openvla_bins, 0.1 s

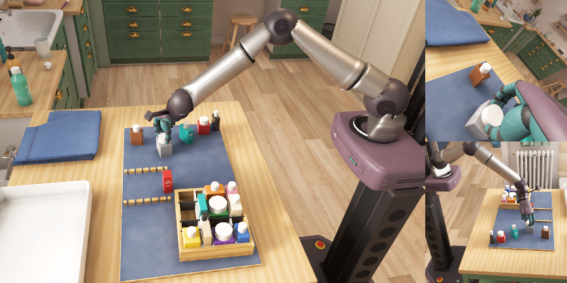R -173 -18 1270, -6 78 63, -53 -55 64, 34, tips 15 22 124, 24 70 125, 6 71 125, -10 40 61, -21 40 55. Base. Camera 872, 6 -78 -63

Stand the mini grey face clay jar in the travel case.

129 124 123 128 128 128 50 128 128 128 128 128 128 128 128 128 128 128 128 127 128 127 128 128 128
